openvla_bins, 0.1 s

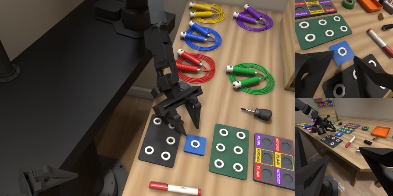R -149 195 612, 81 -5 59, 51 55 -66, 66. L 122 88 828, 37 91 19, -82 42 -39, 42. Camera 734, 1 -66 -75

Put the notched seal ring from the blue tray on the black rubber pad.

128 128 128 128 128 128 255 129 130 129 128 128 127 163
